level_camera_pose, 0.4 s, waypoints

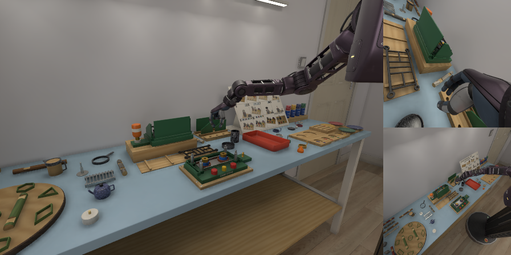R 121 252 864, 0 100 0, -89 0 46, 20, tips 13 23 105, 20 55 106, 5 56 106, -8 34 56, -18 33 50. Base. Camera 355, 0 29 96, 100 1 0
R530563466500600500411500546020t500500500i500500500m500500500r500500500l500500500 B500500500

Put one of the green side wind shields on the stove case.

R524563497500600500448500585020r500501499
